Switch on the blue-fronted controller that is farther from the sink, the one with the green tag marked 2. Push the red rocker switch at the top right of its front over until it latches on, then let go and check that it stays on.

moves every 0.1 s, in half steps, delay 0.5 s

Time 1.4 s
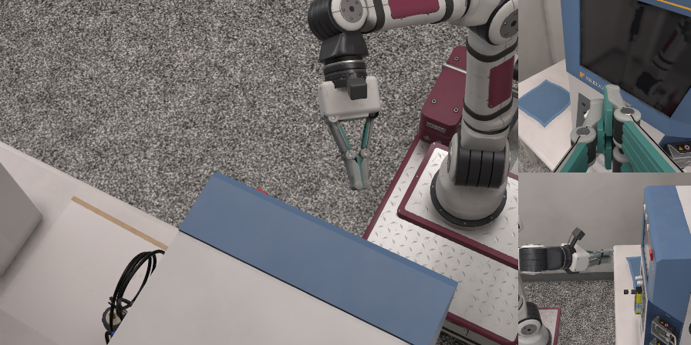C563 R508773383502545411401490493000e574792469

R467446508503536506500
R468446510503534506500
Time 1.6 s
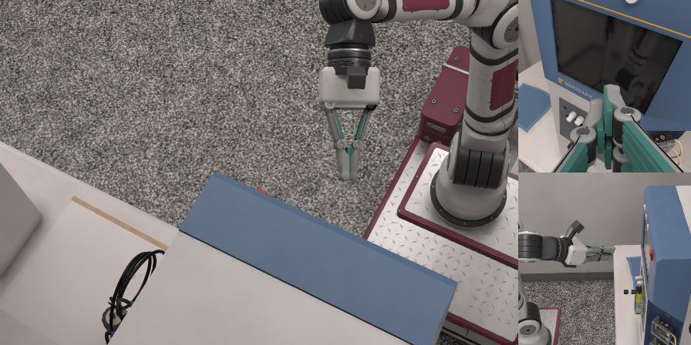C563 R505768384492546412401488503000e574792468

R475454509503528504500
R481466508503522504500
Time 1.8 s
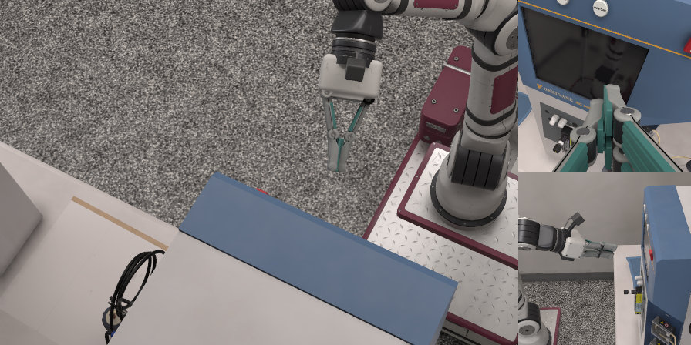C563 R501762385478548415403485517000e575791464

R487478504501514504500
R496488503500506502500
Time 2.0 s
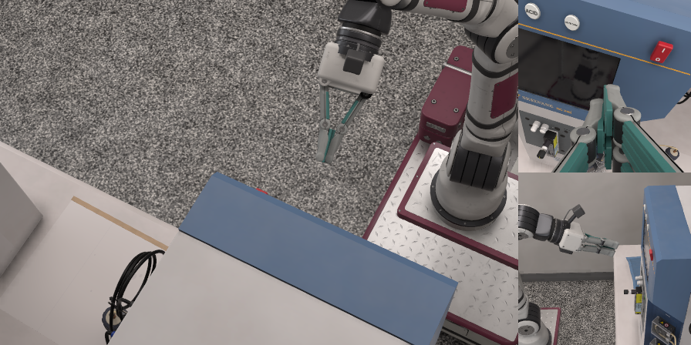C563 R497756386465548420406482530000e575790460

hold
hold
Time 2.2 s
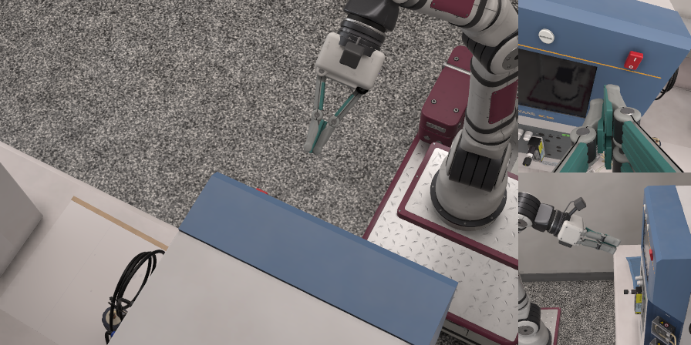C563 R494751386454548425411479541000e573790454

hold
hold
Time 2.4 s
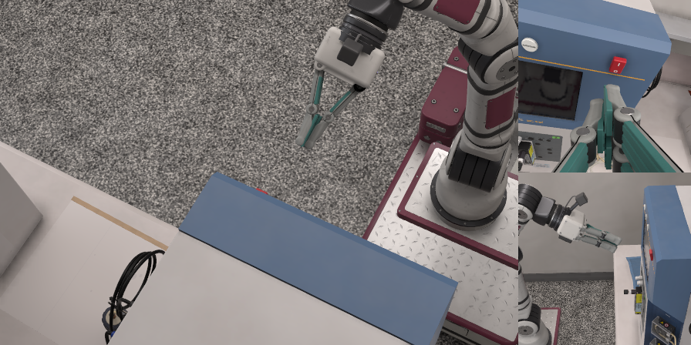C563 R492748387448549430415477547000e571790449

R502496502
R501492504
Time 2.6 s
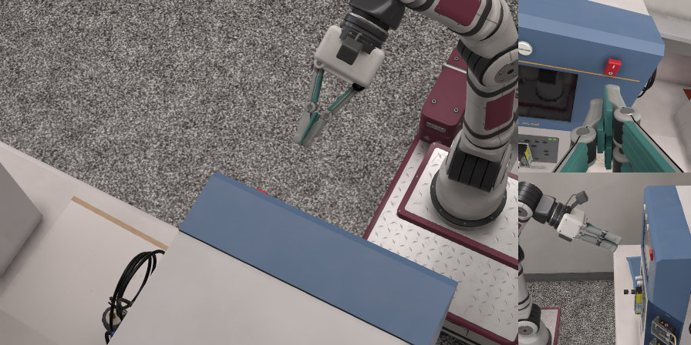C563 R491748387447549430415477548000e570790448

hold
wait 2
R485510488
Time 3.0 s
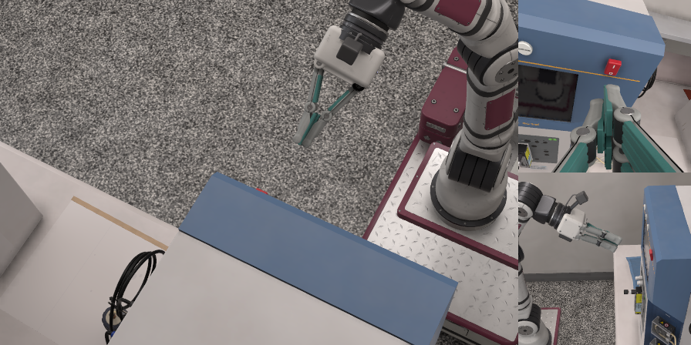C563 R491748387447548430415477548000e570790448

R470526470
R459534458
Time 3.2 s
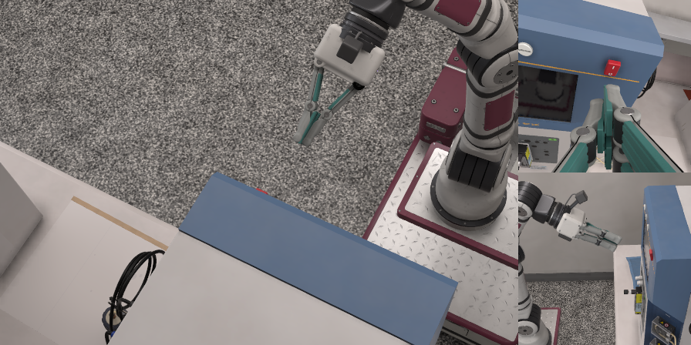C563 R491747387447548430415477548000e570790447

R461528460
R468520466
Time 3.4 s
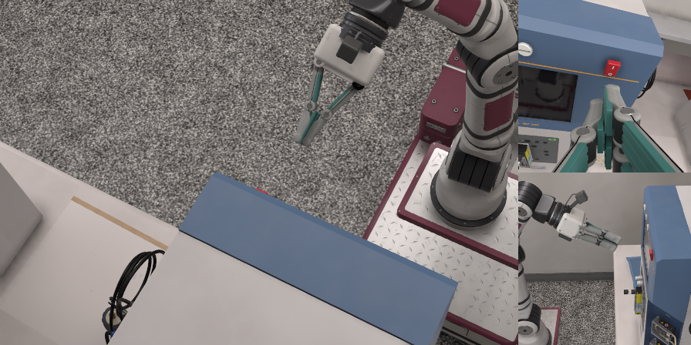C563 R491747387447548430415477548000e570790447

R477510473
R487500480
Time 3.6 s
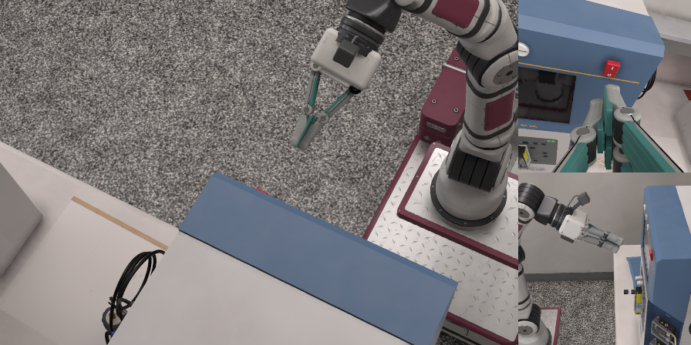C563 R489749385447548430415477548000e570790447

R490498483
R494496487
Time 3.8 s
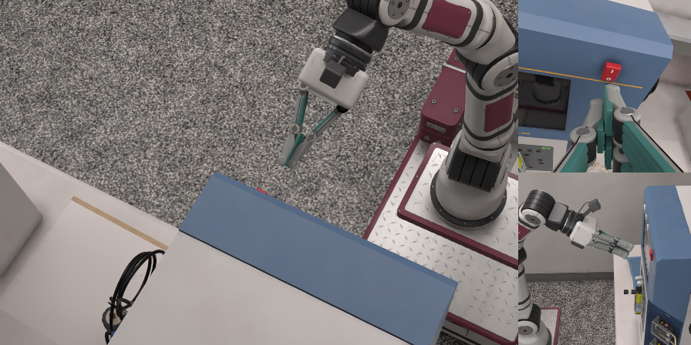C563 R484754379448548430415477548000e569790445

R495496491
hold
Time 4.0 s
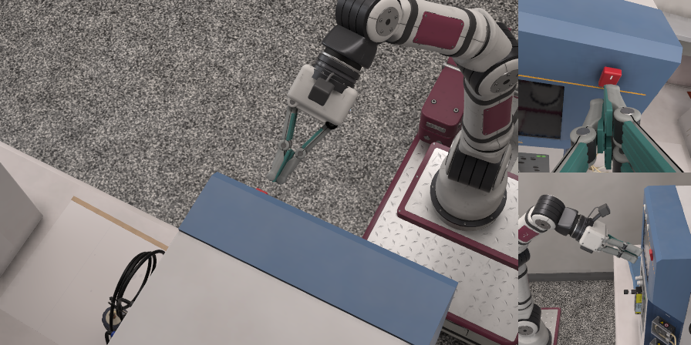C563 R481756376448549430415477548000e568790443

hold
R510496515
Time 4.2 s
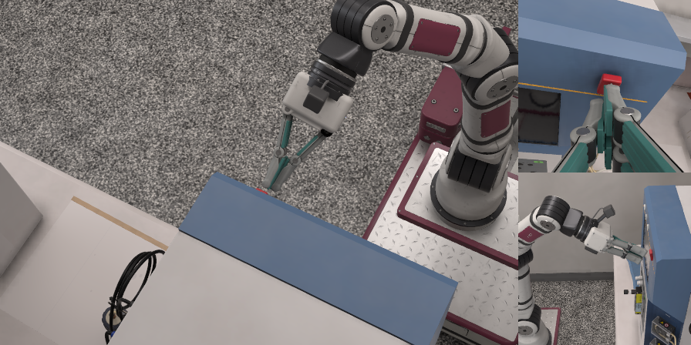C563 R480756374447549430415477548000e567790441

R522492535
R537472555
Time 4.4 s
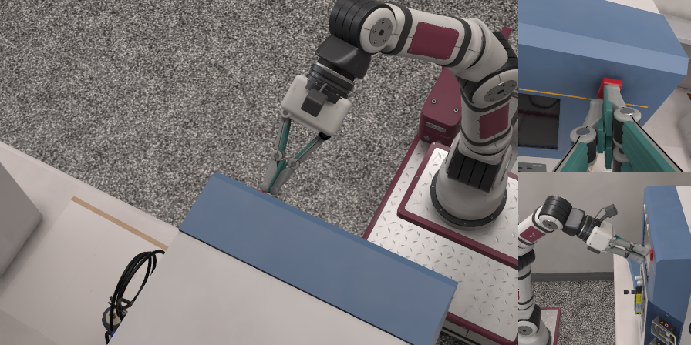C563 R479756373447548430415477548000e566791439

R546458561500500500540
R550450565500500500540
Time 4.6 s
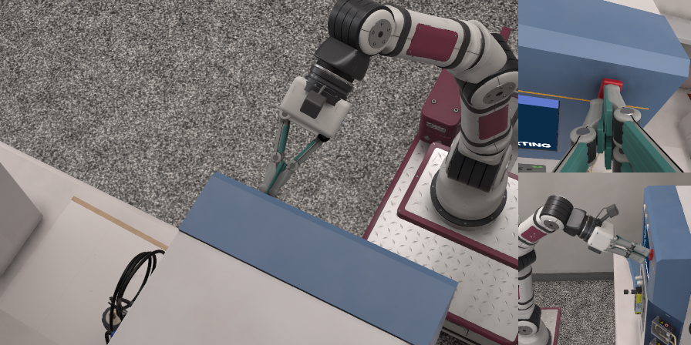C563 R479756373447548430415477548000e565791439

R552450565500500498540
R545456558500500498540
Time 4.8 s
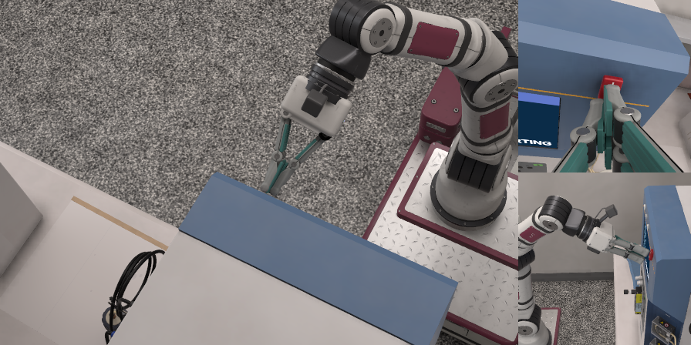C563 R480756374447548430415477548000e566791440

R536464545500500500540
R523478525502500500540
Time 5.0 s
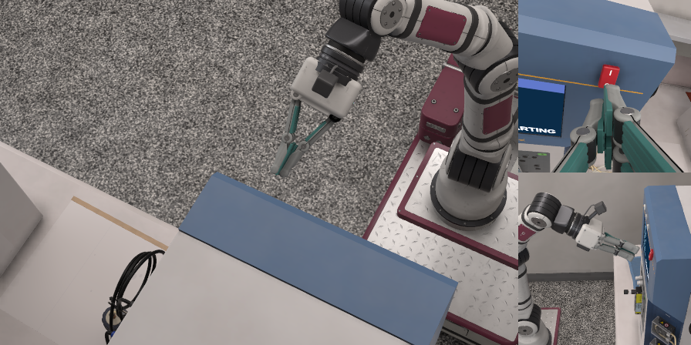C563 R484752380447548430415477548000e568790444

R507492507502498500540
R500500500500498500535
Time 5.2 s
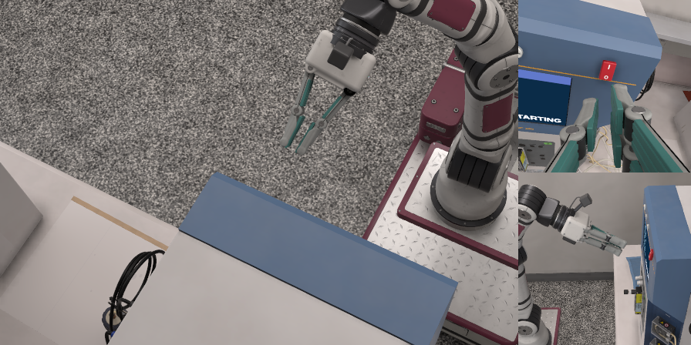C563 R490747387447548430415477548022e569790446

hold
hold
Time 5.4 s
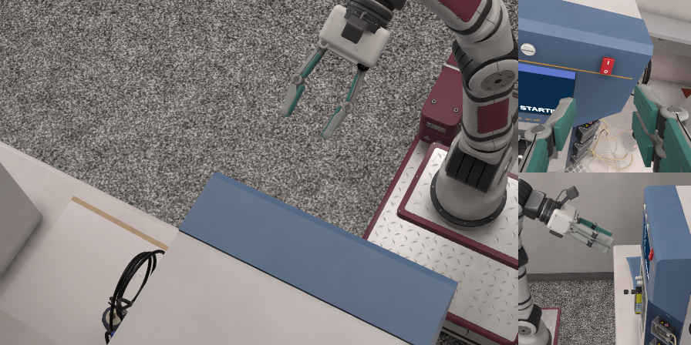C563 R494743393447548430415478548054e567790445

hold
hold
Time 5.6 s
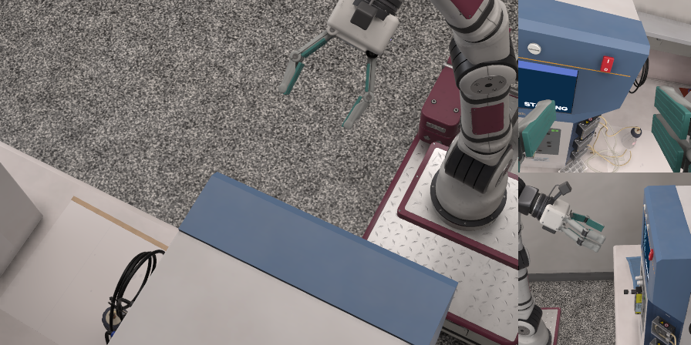C563 R496741395447549430416477548098e565791443

hold
hold
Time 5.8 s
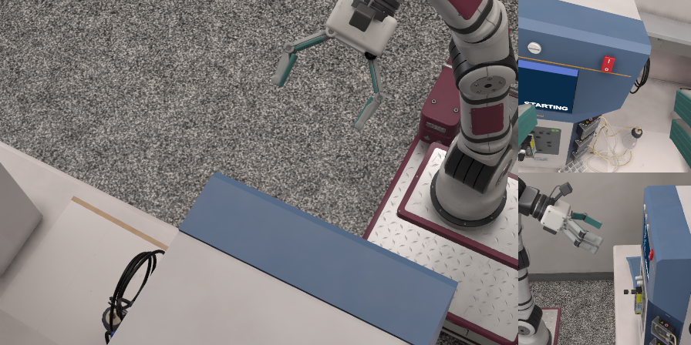C563 R496741395448548430415477548120e565790444

hold
hold
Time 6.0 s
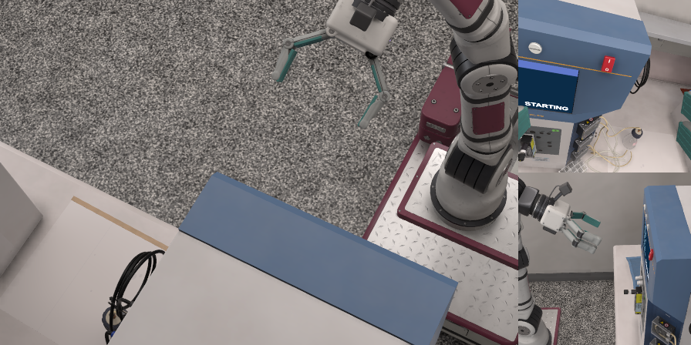C563 R496741395448548430415477548120e565790444

hold
hold
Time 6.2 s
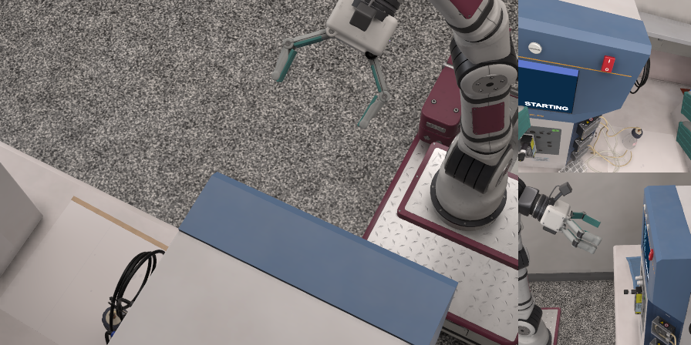C563 R496741395448548430415477548120e565790444

hold
hold
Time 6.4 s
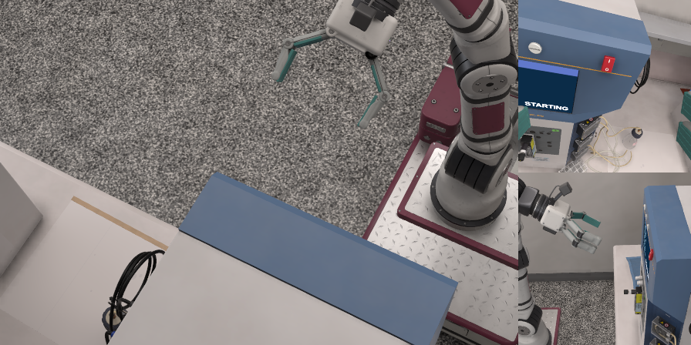C563 R496741395448548430415477548120e565790444

hold
hold
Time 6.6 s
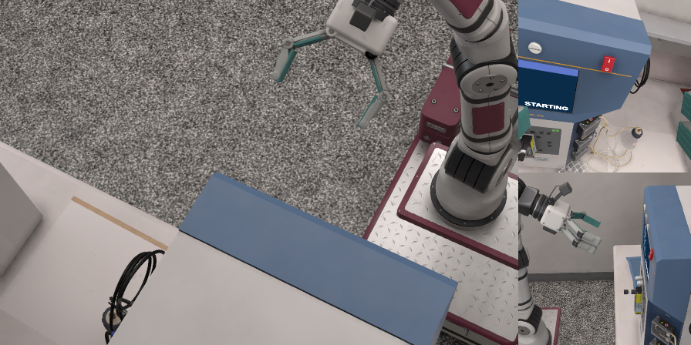C563 R496741395448548430415477548120e565790444

done
